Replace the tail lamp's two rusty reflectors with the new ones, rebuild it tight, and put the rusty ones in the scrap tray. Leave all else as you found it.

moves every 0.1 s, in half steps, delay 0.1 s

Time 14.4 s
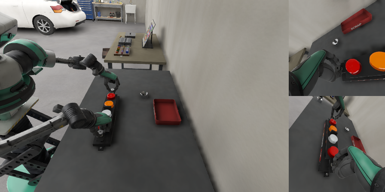C536 R457630357500600499530501595016t515532623i524563625m505562624r490542556l478542551e384585286 L456629444500600499411500455016t516468624i524438625m506436625r490457556l478459551e391613499

R498498500500422500500 L500500498502422500500t500480492i498510496m500512495e553390484
R498498500500430500500 L498500502502430500500t501478491i498511496m499514494e545366490
R498498500500426500500 L496500504500426502500t503477490e539364474
R498500500500414500500 L496500504500414502500m499514494e536370452
R498498500498426498500 L498498504500424500500t502477491i497511496e526404451
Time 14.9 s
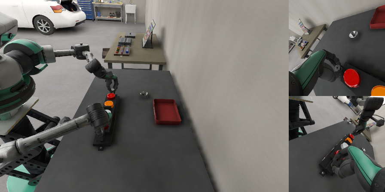C536 R457630357500600501462499593015t514532623i524563625m505562625r490542556l478542551e397586298 L457629444500600500460500409015t516468623i524439625m505436625r490457556l478459551e402583493

R498498500498458500500 L496498504500458500500
R496498500
hold
L496498500500500502500
Lt499475490m500511495
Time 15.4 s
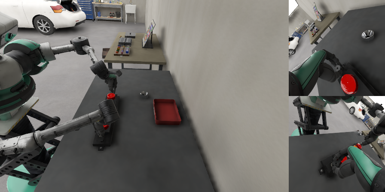C536 R457630357499600500446500584015t514532623i524563625m505562625r490542556l478542551e400586302 L457629444500600500478500402016t518469624i523439625m506437624r490457556l478459551e404577489

hold
R496498500500502498500t502518494i498489496m501491497 L496498502500504500500t499481493i499508497m500508496
R496498502500508498500t501506498i499496499m500497499 L496498502500508500500t499493498i500503499m500503499e496492506
R496498504500520500500t500499500i500501500m500501500 L498498502500520500500t500501500i500499500m500499500e491484512
R498500502500558500500t500499500i500502500m499501500 L498500502498558502500i500498500
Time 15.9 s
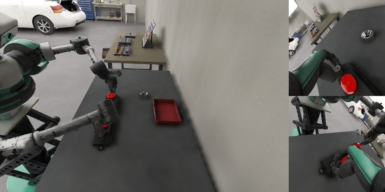C536 R457630357500600500450500587018t514530624i524563625m505563625r490542556l478542551e399586301 L457629444500600501473501404018t518471624i524438625m506437625r490457556l478459551e403575490

R498500502500594500500t501500500i500503500m500502500 L498500502498596502500t500501500i500498500m500498500
R498498500500616500500t501499500i500503500m500503500e424492422 L496500500498618500500t499501499i500497500m500497500e438496585
R498496502500620498500t501496500i500505500m500506500r500499501l500499501 L496498500498622500500t498504499i500495500m500495500r500501501l500501501
R498496502502614498500t501495500m501505500r500497503l500500503 L498498498498616500500t497504500i500495501r500500503l501502503
R498498502502606498500r500499506l501498505 L498502498498608500500i500496501m500497501r500501504l501502505
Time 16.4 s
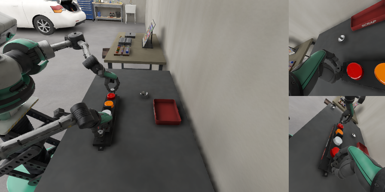C536 R457630357499600499538501592028t514526624i524569625m505569625r490541558l478541552e383584285 L457628444499600500407499462028t517475623i524433625m506432624r490458557l478460552e389575508

R500498502502602498500r500499505l500499503 L500500498498604498500t498501501i500497501m500498501r500501503e437516553
R500500502502600498500l501498504 L500500498498604498500r500503504
R500498502502600498500r500500502 L500498498498602498500i500499500r500502504l500499503
R500496500500598498500r500500502l501499503 L500498500498600498500r500502503l500500504
R502498500500598500500r500500502 L500498500498598498500r500500502l500500503
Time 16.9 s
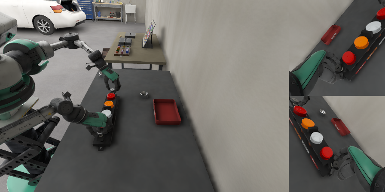C536 R457630357500600500595500530031t515524624i524570625m506570625r490540563l479539558e380582283 L456629444499600501411498547031t515477624i524430626m506430625r490460564l479460558e378579517

R502500500500598500500r500500502l500500502 L502498500496600498500r500500502
R502500502500600500500 L502498498496600498500
R500500502500602500500e569490563 L502500498498604498500r500499501
R500500500500610502500r500500501e571484571 L500500498498610500500r500499501
R500500500500618502500t500503501i499495500m500496501e572484585 L500500498498616500500t500495500i500505500m500505500
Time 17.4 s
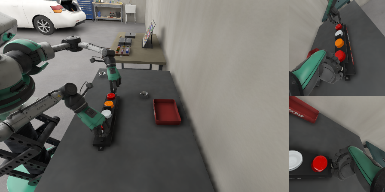C536 R457630357500600501584500445031t515524624i524570625m506570625r490540566l478539560e394580295 L457629444500600501481499598031t515477624i524430626m506430625r490460566l478461559e385583513

R500500500498620502500t500509501e566468593 L500500498498620500500
R498500502498600502500t500504500i500495500m500495500e548456582 L500498498500602500500t500495500i500506500m500505500
Rt500505500i500495500m500494500 L498500498500552500500t500495500i500506500m500505500
R498498498500494502500t501505499i500498500m500497499 L498498500502492500500t500496500
R496498498500436502500t502515496i499494498m500494497r500501498l501501498e470490455 L498498500502434500500t500494499i500503499m500502499r500500499
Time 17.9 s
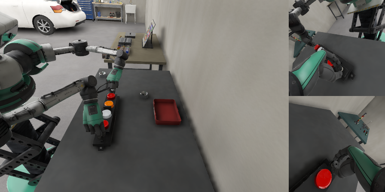C536 R457630357500600500538500408020t515529625i524563626m506564626r490540566l478539560e403574309 L457629444500600500540500592019t515471625i524437626m506437626r490460566l478461559e396585502

R496498498498398500500t503525491i498490496m500490495r500500497 L498500502502398500500t501487496i499506497m500505497r500500497l500500498
R498498500498382500500t502528489i498489496m500489495l501500497e434498415 L498500502500382498500t503480493i498509497m500508496l501500497e425486571
R498498498500382500500t500528489i498487496m500488495r500500497l501500497 L500498500500382498500t504478492i498512496m500511495r500500497
R500498498500388500500r500500497 L500498498498388498500t505476490i497514495m499513494r500500497l501499498
R500498498500396500500r500500497l500500498e435514441 L500498498498396498500r500500497l501499498
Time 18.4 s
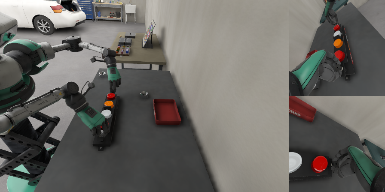C536 R457630357500600500597500476016t517531624i523562625m506563625r490540562l479540556e388575290 L457629444499600501449499586016t515468624i524437625m506438625r490460562l479460556e380582516

R500498498500398500500r500500497l500500498 L498496498498400498500t504475490r500500497l500500498
R500498498500398500500 L500496498500400500500m500511495r500500497l500500498
R500498498502400500500t500527489r500501497l500501498 L500496498500400500500
R502498498502402500500 L500496498500402500500t503475490r500499497l500499498
R502498500502402500500t499526490r500501498l500501498 L500498498500404498500
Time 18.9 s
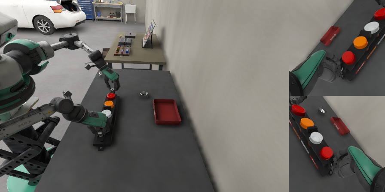C536 R457630357499600499581501558016t516531624i523562625m506563625r490541558l479540553e379578283 L456629444500600500402500518016t515469624i523437625m506438624r490460558l479460553e380579516

R502498500502402498500 L502496498502402500500
R502498500502400500500 L502496498502400500500r499499499l500499499
R502498500502394500500t500525490i499489496r500501499l500501499 L502498500502394500500e571482429
R502498500502386500500t499524491m499489495 L502498500502386500500
R502498502502380500500t499523491i498490496r500501499 L502496500502380502500r500499499l500500499e570482409
